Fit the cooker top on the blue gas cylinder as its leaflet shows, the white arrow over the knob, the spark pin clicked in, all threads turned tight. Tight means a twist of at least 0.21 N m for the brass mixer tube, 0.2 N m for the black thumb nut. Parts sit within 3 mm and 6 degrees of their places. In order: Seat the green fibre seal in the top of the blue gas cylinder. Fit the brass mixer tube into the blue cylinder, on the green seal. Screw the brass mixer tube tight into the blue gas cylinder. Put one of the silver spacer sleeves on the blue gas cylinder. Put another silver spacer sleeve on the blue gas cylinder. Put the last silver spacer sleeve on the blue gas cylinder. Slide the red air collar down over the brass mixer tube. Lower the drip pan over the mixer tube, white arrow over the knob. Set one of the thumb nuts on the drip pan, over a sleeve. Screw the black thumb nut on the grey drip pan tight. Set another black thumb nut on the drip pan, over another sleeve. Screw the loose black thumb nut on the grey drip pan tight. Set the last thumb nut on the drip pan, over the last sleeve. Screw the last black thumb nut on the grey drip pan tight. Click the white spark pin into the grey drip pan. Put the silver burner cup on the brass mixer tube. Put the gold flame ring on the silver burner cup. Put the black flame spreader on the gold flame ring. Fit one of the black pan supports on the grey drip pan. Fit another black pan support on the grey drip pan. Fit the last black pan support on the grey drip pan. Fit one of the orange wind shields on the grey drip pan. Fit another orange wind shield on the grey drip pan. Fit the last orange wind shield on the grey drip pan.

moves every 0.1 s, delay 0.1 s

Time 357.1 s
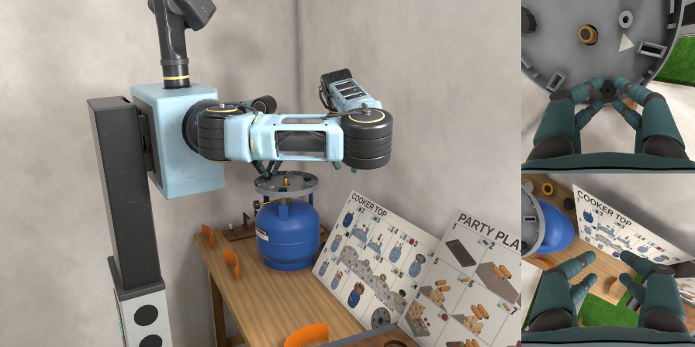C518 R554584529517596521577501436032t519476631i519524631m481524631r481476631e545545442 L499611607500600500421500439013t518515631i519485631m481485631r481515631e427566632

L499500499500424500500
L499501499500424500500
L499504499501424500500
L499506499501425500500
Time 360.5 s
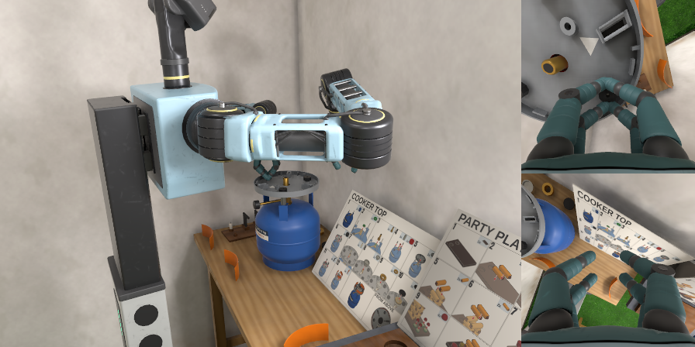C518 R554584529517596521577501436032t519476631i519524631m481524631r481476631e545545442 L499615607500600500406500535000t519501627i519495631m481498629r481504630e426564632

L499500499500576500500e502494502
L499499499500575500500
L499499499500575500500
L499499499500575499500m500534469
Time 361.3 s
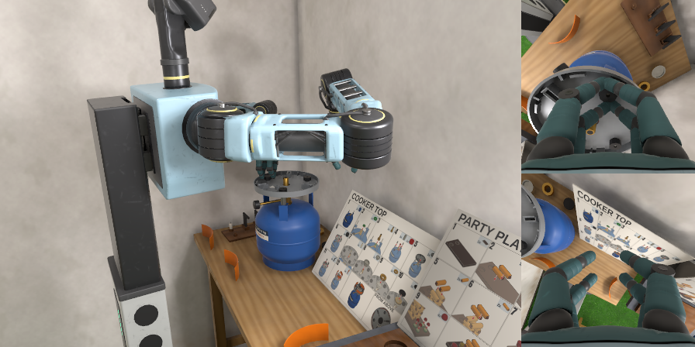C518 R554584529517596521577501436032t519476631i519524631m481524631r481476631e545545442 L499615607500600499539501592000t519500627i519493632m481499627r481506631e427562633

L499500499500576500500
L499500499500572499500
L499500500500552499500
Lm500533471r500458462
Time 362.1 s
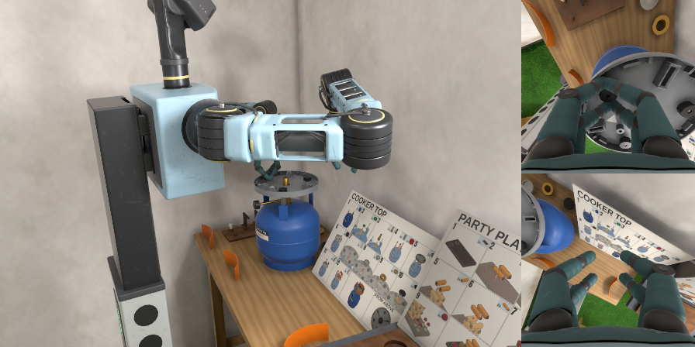C518 R554584529517596521577501436032t519476631i519524631m481524631r481476631e545545442 L499615607500600500600500507000t519501627i519493632m481501627r481507631e427561633

L499499499t499488493i500531478m500521486r500470479
L499498499t499498499i500517489m500507496r500484490
L500496499t499510503i500499497m500491503r500501498
L501493498t500514505i500491500m500485505r500507500
L501491498500488500500t500513504
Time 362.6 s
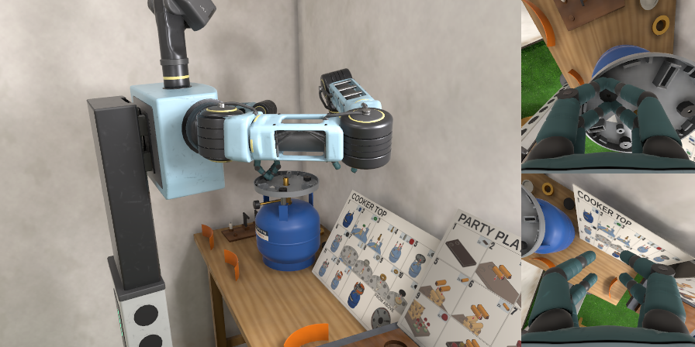C518 R554584529517596521577501436032t519476631i519524631m481524631r481476631e545545442 L499614607500600500600500507000t519508629i519492630m481495628r481508630e427561633

L499490499500465500500t500509502i500492501m500487503r500507501
L498492500500443500500t500503500i500496500m500494501e502497500
L498495500500430500500i500499500m500498500
L499498500500426500500t500499500
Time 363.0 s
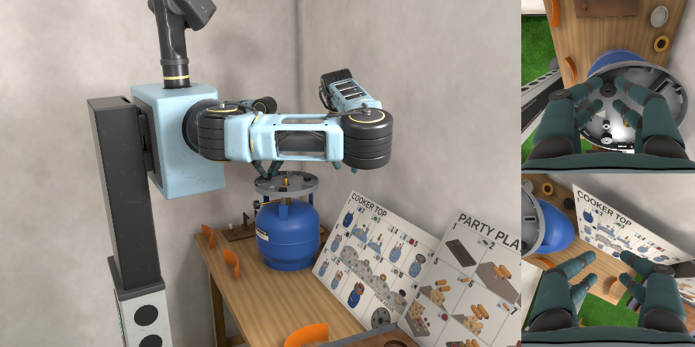C518 R554584529517596521577501436032t519476631i519524631m481524631r481476631e545545442 L499612607500600500589500546015t519516631i519485631m481484631r481515631e427561633

L499499499500425500500
L499499499500424501500
L499499499500424501500
L499500499500424501500
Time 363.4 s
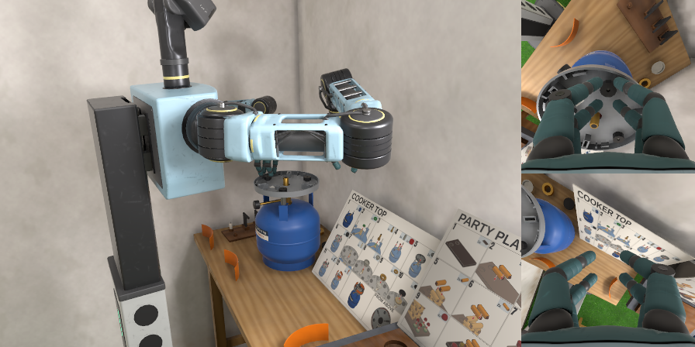C518 R554584529517596521577501436032t519476631i519524631m481524631r481476631e545545442 L499611607500600500524500597014t519515631i519485631m481485631r481515631e427561633

L500500499500425500500
L499500499500425500500
L499499500500425500500
L499499500500424500500e502501499
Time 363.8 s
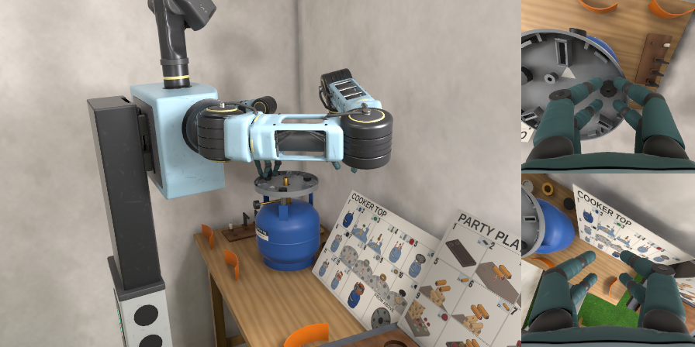C518 R554584529517596521577501436032t519476631i519524631m481524631r481476631e545545442 L499611607500600499434500575013t519515631i519485631m481485631r481515631e427563632

L499499499500424500500
L499499499500424500500
L499500499500425500500
L499500499500425500500
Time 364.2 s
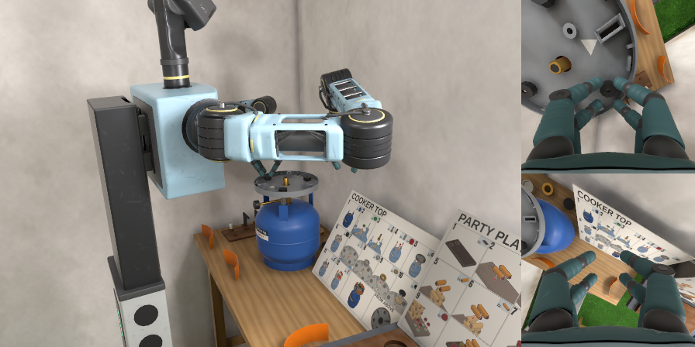C518 R554584529517596521577501436032t519476631i519524631m481524631r481476631e545545442 L499611607500600500400500509013t519515631i519485631m481485631r481515631e427563632

L499500499500425500500
L499499499500424500500
L499499499500424500500
L499500499500424500500
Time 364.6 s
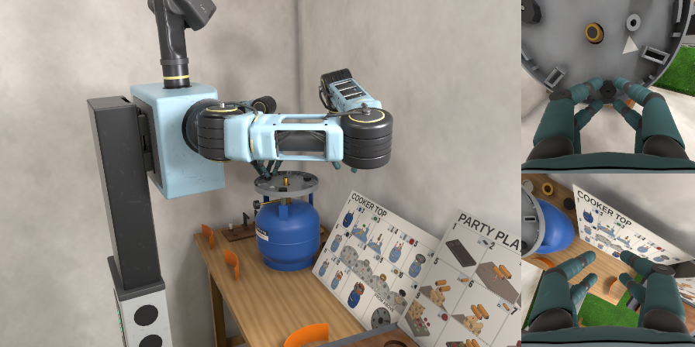C518 R554584529517596521577501436032t519476631i519524631m481524631r481476631e545545442 L499611607500600500436500423013t519515631i519485631m481485631r481515631e427565632

L499501499500425500500e501503499
L499502499500425500500
L499505499500425500500
L499506499500424500500
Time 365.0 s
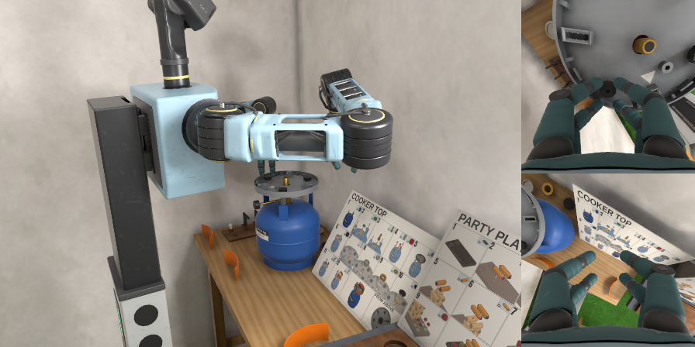C518 R554584529517596521577501436032t519476631i519524631m481524631r481476631e545545442 L499612607500600500516500401013t519515631i519485631m481485631r481515631e427566631

L500507499500424501500
L499506499500437501500
L500504499501460500500
L499502500501482500500
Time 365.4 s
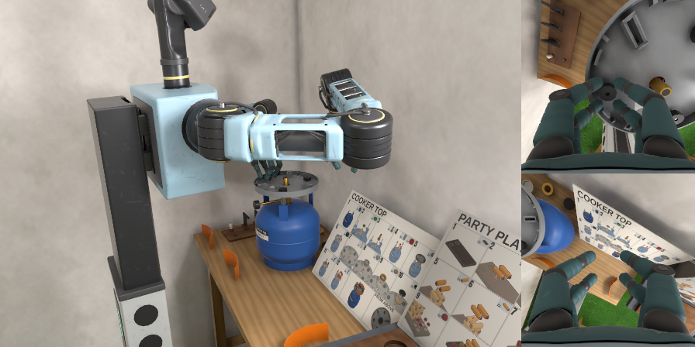C518 R554584529517596521577501436032t519476631i519524631m481524631r481476631e545545442 L499614607500600500575500434013t519515631i519485631m481485631r481515631e427569630

hold
hold
L499499499
Lt500495500i500505500m500505500r500495500
hold
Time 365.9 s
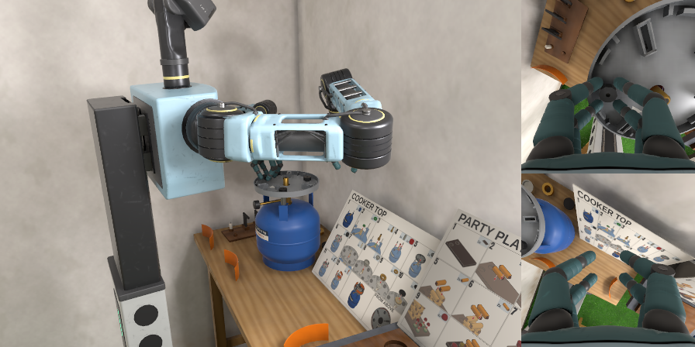C518 R554584529517596521577501436032t519476631i519524631m481524631r481476631e545545442 L499614607500600500581500441013t519515631i519485631m481485631r481515631e427569630

Lt500495500i500505500m500505500r500495500
Lt500495500i500505500m500505500r500495500
Lt500495500i500505500m500505500r500495500
Lt500495500i500505500m500505500r500495500
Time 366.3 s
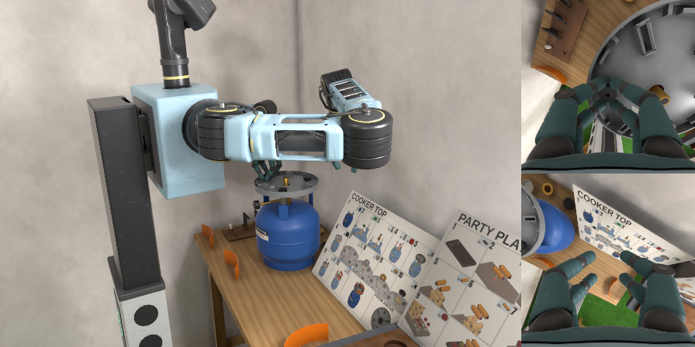C518 R554584529517596521577501436032t519476631i519524631m481524631r481476631e545545442 L499614607500600500581500441001t519508631i519491631m481491631r481509631e427569630

Lt500495498i500508497m500508497r500492497
Lt500486492i500521488m500521488r500479488
Lt500478486i500532478m500532478r500469478
Lt500477485i500534475m500533476r500467476
Lt500480488i500532477
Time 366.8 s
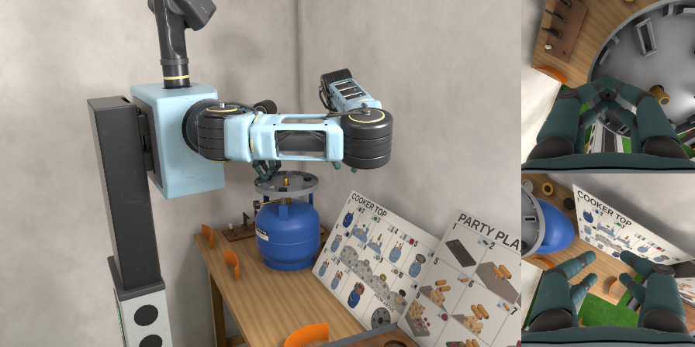C518 R554584529517596521577501436032t519476631i519524631m481524631r481476631e545545442 L499615607500600500581500441000t519502629i519495630m481497629r481504630e427569630

Lt499481488i500532477m500529479r500470478
Lt499482489
hold
L499500499500504500500
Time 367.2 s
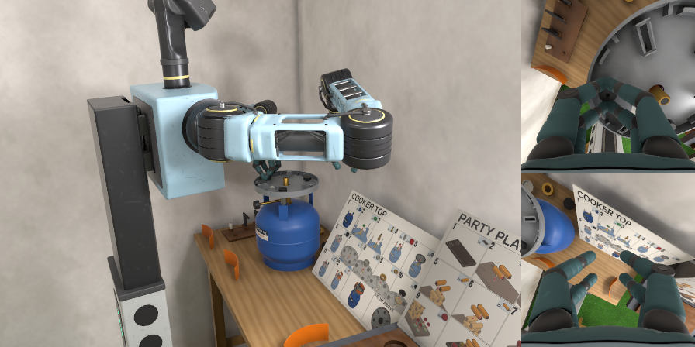C518 R554584529517596521577501436032t519476631i519524631m481524631r481476631e545545442 L499615607500600500581500441000t519501628i519494631m481498629r481504630e427569630

L499500499500523500500
L499500500500546500500
L499500500500565500500
L499500500500573500500t499482489i500536473m500530477r500467475
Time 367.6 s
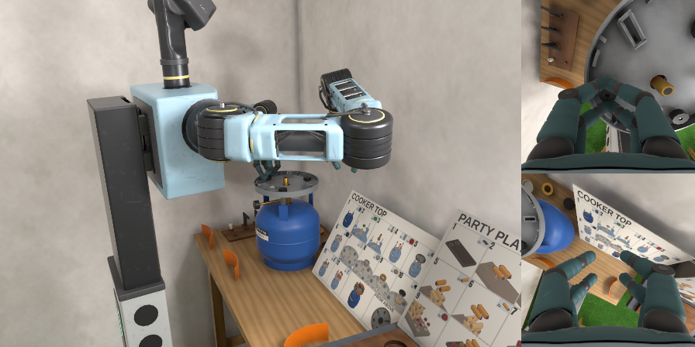C518 R554584529517596521577501436032t519476631i519524631m481524631r481476631e545545442 L499615607500600501560501420000t519500628i519493632m481498629r481504630e427569630

L499500500500575500500t499480487i500539468m500533473r500464471
L499500500500575500500t499477484i500542462m500536468r500461465
L499500500500576500500t499476483i500544460m500537466r500459463e500492503
L499500500499576500500
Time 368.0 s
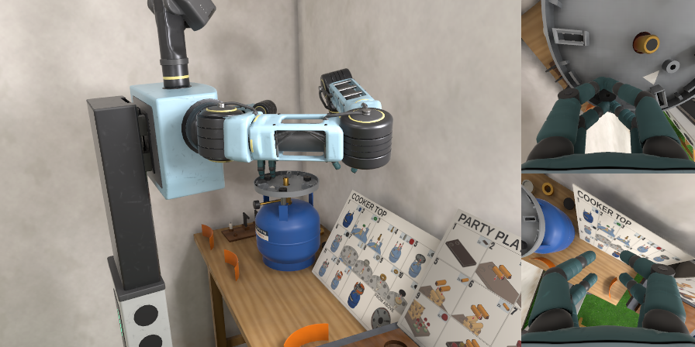C518 R554584529517596521577501436032t519476631i519524631m481524631r481476631e545545442 L499615607500600501469501405000t519499627i519492632m481498629r481506631e427567631

L500500500499576500500t499477483
L500500499499576500500r500458462
L500500499500575500500
L499500499500575499500
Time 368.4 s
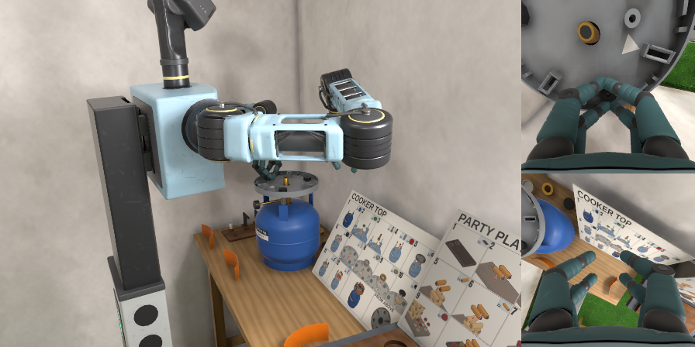C518 R554584529517596521577501436032t519476631i519524631m481524631r481476631e545545442 L499615607500600500408500461000t519499627i519492633m481498629r481506632e427565632

L499500499500576500500
L500500499500576500500
L500500499500576500500
L499500499500576500500
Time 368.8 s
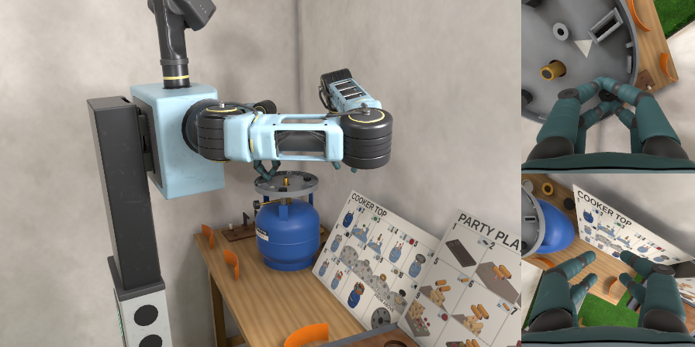C518 R554584529517596521577501436032t519476631i519524631m481524631r481476631e545545442 L499615607500600500411500545000t519499627i519492633m481498629r481506632e427564632

L499500499500576500500
L499500499500576500500
L499500499500575500500e503495501
L499500499500575500500
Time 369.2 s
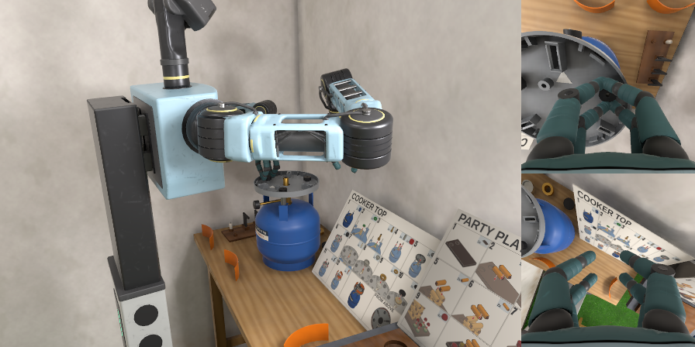C518 R554584529517596521577501436032t519476631i519524631m481524631r481476631e545545442 L499615607500600500476500597000t519499627i519492633m481498629r481506632e427563632

L499500499500575500500
L499500499500576500500
L499500499500576500500
L499500499500576500500
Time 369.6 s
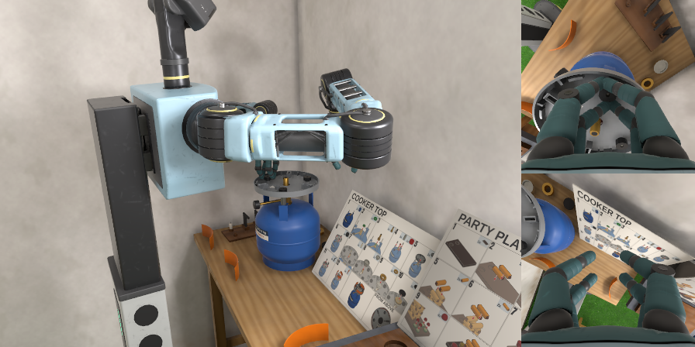C518 R554584529517596521577501436032t519476631i519524631m481524631r481476631e545545442 L499615607499600500557501582000t519499627i519492633m481498629r481506632e427561633

L499500499500576499500
L499500499500572499500
L498500499500552499500
hold
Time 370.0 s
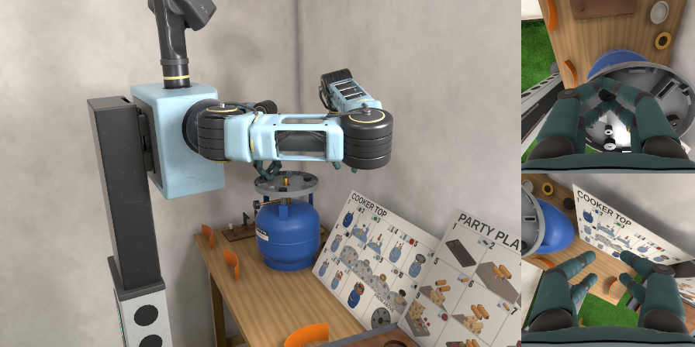C518 R554584529517596521577501436032t519476631i519524631m481524631r481476631e545545442 L499615607500600500597500523000t519499627i519492633m481498629r481506632e427561633

L499500499500510500500
hold
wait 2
L499499500t499480486i500542464m500534470r500461466
L499497499t499493495i500526482m500519487r500476483
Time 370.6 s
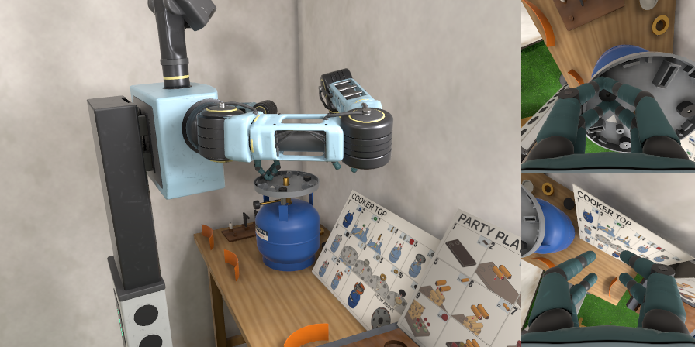C518 R554584529517596521577501436032t519476631i519524631m481524631r481476631e545545442 L499615607500600500600500507000t519499627i519492633m481498629r481506632e427561633

L499495499t499510503i500503496m500497500r500499497
L500492498500496500500t499515504i500494499m500488502r500508500
L500491499500477500500r500507500
L499491499500453500500i500494500
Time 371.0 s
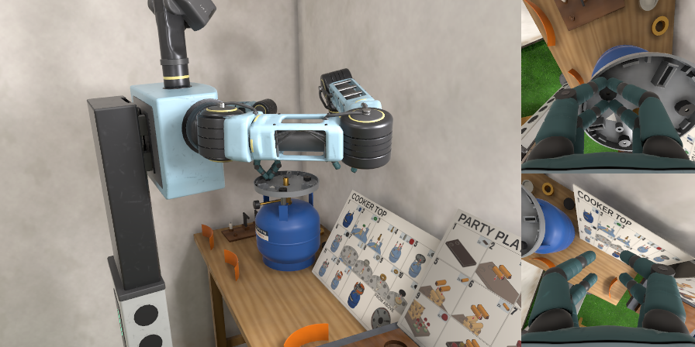C518 R554584529517596521577501436032t519476631i519524631m481524631r481476631e545545442 L499613607500600500599500514007t518511630i519489631m481490631r481512631e427560633

L499494500500435500500e501498500
L499496500500427500500m500498500
L499498500500425500500
L499499499500425500500
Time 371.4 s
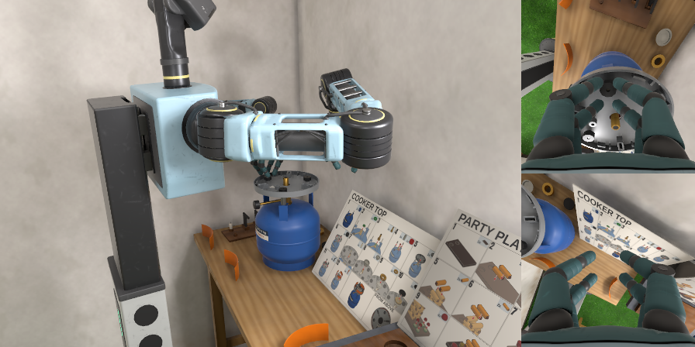C518 R554584529517596521577501436032t519476631i519524631m481524631r481476631e545545442 L499611607500600500570500571013t518514631i519485631m481486631r481514631e427560633

L499500499500425501500
L499500499500425501500
L499500499500424500500
L499499499500424500500
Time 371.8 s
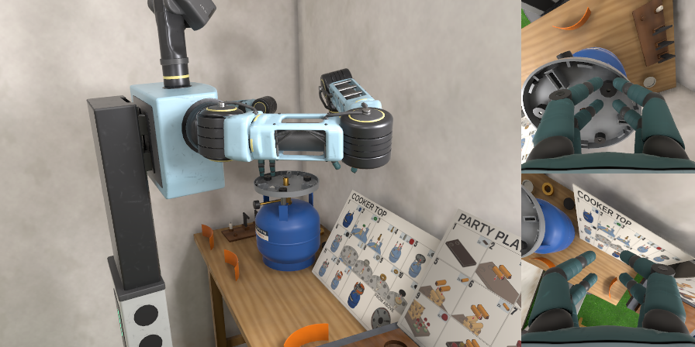C518 R554584529517596521577501436032t519476631i519524631m481524631r481476631e545545442 L499612607500600500481500598013t518514631i519485631m481485631r481514631e427561633

L499499499500424500500
L499499499500425500500e501501500
L500499499500425500500
L499500499500425500500
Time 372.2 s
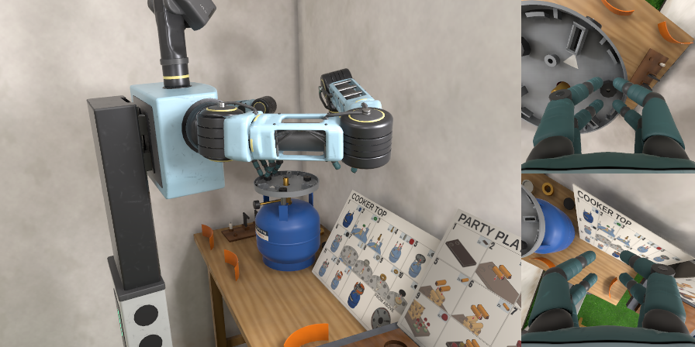C518 R554584529517596521577501436032t519476631i519524631m481524631r481476631e545545442 L499611607500600500419500559013t518514631i519485631m481485631r481514631e427562632

L499500499500424500500
L499500499500424500500
L499499499500424500500
L499499500500425500500
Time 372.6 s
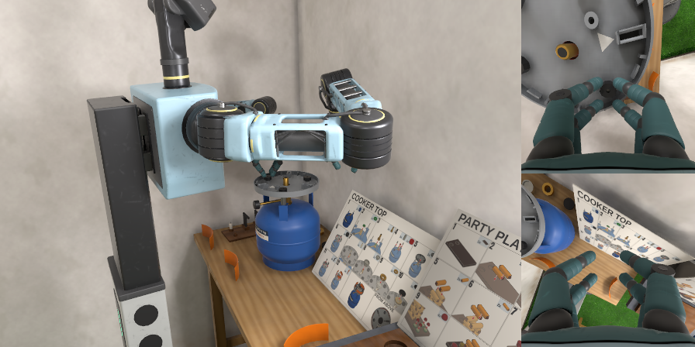C518 R554584529517596521577501436032t519476631i519524631m481524631r481476631e545545442 L499612607500600500406500467013t518514631i519485631m481485631r481514631e427563632

L499499499500425500500
L499500499500425500500
L499500499500424500500e502503499
L499501499500424500500
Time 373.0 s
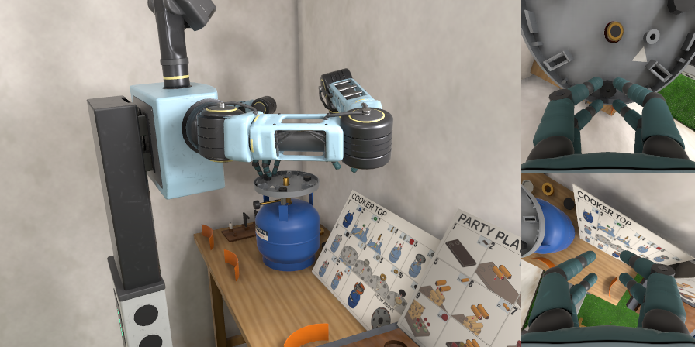C518 R554584529517596521577501436032t519476631i519524631m481524631r481476631e545545442 L499612607500600500463500407013t518514631i519485631m481485631r481514631e427565632

L499503499500424500500
L499506499500425500500
L499507499500425500500
L499507500501428500500
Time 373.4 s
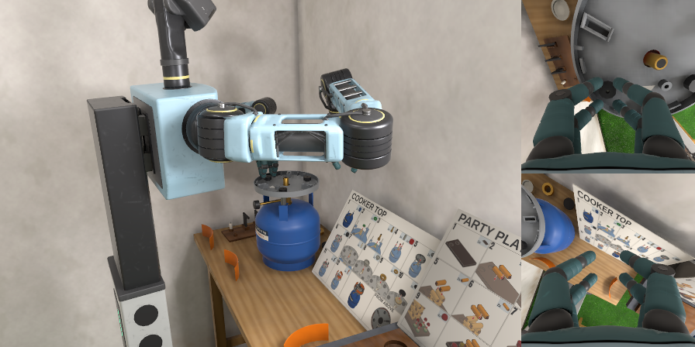C518 R554584529517596521577501436032t519476631i519524631m481524631r481476631e545545442 L499613607500600500547500411013t518514631i519485631m481485631r481514631e427567631

L500505500501448500500
L499503499500471500500
L500501499500490500500
hold
